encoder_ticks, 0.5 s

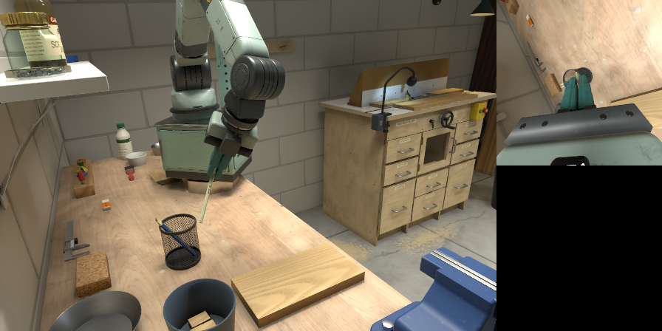R joints -36 45 7 93 -23 72 34, 369 203 1092, -14 -52 -85, -40 81 -43, 7. Camera 958 494 1343, -88 -32 -35, -32 95 -7
1634,2557,2125,3105,1790,2870,2433,7

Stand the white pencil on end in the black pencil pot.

1685,2561,2150,3090,1733,2986,2193,0
